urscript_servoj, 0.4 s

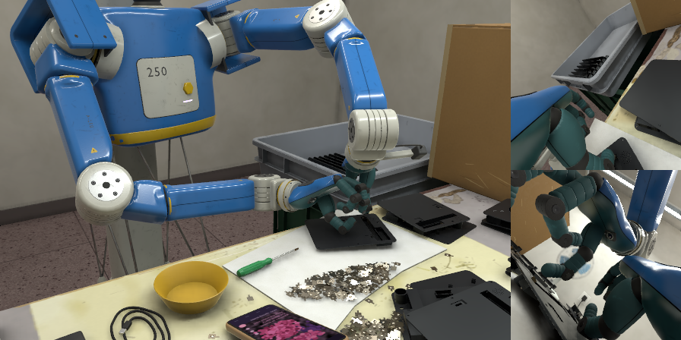R joints 38 17 -67 88 -61 -69 93, 632 50 802, 89 0 -45, 45 10 89, 10, tips 19 27 105, 18 62 108, 6 43 74. L joints 96 24 -117 60 -59 99 7, 565 149 782, 1 10 -99, 79 -61 -6, 34, tips 15 -10 115, 15 -84 116, 6 -34 76. Torso joints 502. Base. Camera 1022 -606 1155, -67 66 -33, 70 71 0
servoj([0.6610, 0.2954, -1.1688, 1.5352, -1.0715, -1.1988, 1.6233]) # right
rq_move(227) # right
set_thumb([0.019, 0.027, 0.105]) # right
set_index([0.018, 0.062, 0.108]) # right
set_middle([0.006, 0.043, 0.074]) # right
servoj([1.6680, 0.4210, -2.0366, 1.0440, -1.0276, 1.7257, 0.1153]) # left
rq_move(164) # left
set_thumb([0.015, -0.010, 0.115]) # left
set_index([0.015, -0.084, 0.116]) # left
set_middle([0.006, -0.034, 0.076]) # left
set_torso([0.502])
set_base([0.000, 0.000, 0.0000])

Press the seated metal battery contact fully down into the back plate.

servoj([0.6597, 0.2919, -1.1760, 1.5159, -1.0849, -1.1975, 1.6421]) # right
rq_move(211) # right
set_thumb([0.020, 0.021, 0.105]) # right
set_index([0.018, 0.061, 0.108]) # right
servoj([1.6657, 0.4179, -2.0369, 1.0360, -1.0279, 1.7281, 0.1109]) # left
rq_move(163) # left
set_thumb([0.015, -0.009, 0.114]) # left
set_index([0.015, -0.084, 0.115]) # left
set_middle([0.006, -0.035, 0.075]) # left
set_base([0.000, 0.000, 0.0005])
